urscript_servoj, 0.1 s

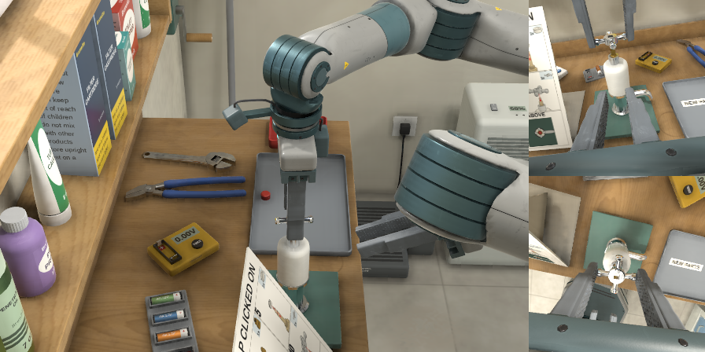R joints 104 1 -88 62 -79 99 -132, 676 61 1056, 0 0 -100, 23 -97 0, 57. L joints 112 6 -117 137 46 -109 142, 566 45 1010, 90 14 -42, 16 -99 0, 26. Torso joints 641. Base. Camera 554 852 1775, 16 -76 -62, -98 -20 -1
servoj([1.8123, 0.0221, -1.5280, 1.0849, -1.3846, 1.7243, -2.2969]) # right
rq_move(141) # right
servoj([1.9621, 0.0993, -2.0492, 2.3986, 0.8007, -1.8951, 2.4814]) # left
rq_move(203) # left
set_torso([0.641])
set_base([0.000, 0.000, 0.0000])

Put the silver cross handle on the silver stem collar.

servoj([1.8106, 0.0224, -1.5287, 1.0848, -1.3856, 1.7232, -2.2977]) # right
rq_move(161) # right
set_base([0.000, 0.000, 0.0003])
